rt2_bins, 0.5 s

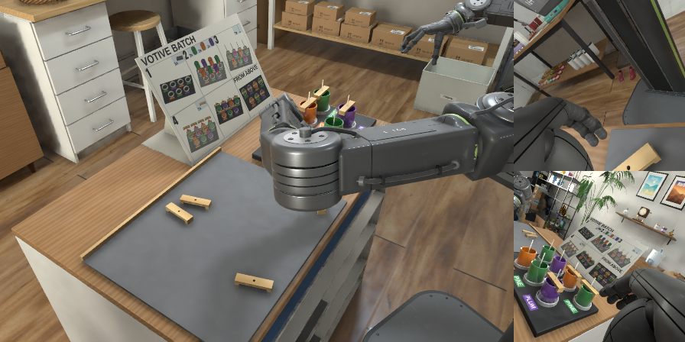R 520 -256 187, -3 44 -90, 59 73 34, 81, tips 13 -10 103, 18 89 104, 3 90 105, -11 90 102, -24 88 86. L 356 271 68, 0 0 -100, 49 87 0, 42, tips 12 -12 105, 19 -66 105, 5 -67 105, -8 -34 55, -18 -33 50. Base. Camera -129 807 662, 63 -46 -62, -59 -81 1

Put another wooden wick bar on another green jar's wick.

0 128 128 128 128 128 128 0 128 128 128 128 128 128 128 128 128 128 128 128 128 128 128 128 127 125 128 128 128 121 128 128 128 128 128 128 128 128 128 128 128 128 128 128 128 128 128 128
